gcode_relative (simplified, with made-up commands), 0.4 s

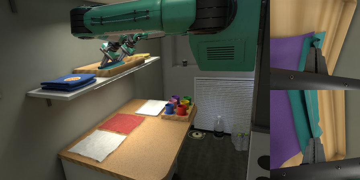R 735 -226 444, 68 4 -73, 73 4 68, 2. L 728 -34 443, 68 4 -74, 74 3 68, 2. Base. Camera -31 801 601, 52 -80 -30, -85 -52 -10

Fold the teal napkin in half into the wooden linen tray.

T1 G91 G1 X-7.8 Y-0.3 Z-8.6 A0.1 B-0.8 C-0.2 S0.0
T2 G91 G1 X-7.4 Y-0.5 Z-9.0 A0.1 B-0.5 C0.0 S0.0
